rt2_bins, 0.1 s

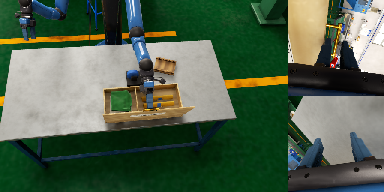R 553 -313 1038, 59 18 -79, -81 4 -59, 61. L 846 579 1171, 87 38 -31, 28 12 95, 23. Base. Camera 1420 626 2312, -48 -7 -88, -28 96 8

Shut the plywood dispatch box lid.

0 128 128 128 128 128 128 90 130 128 127 128 128 128 193 128 128 128
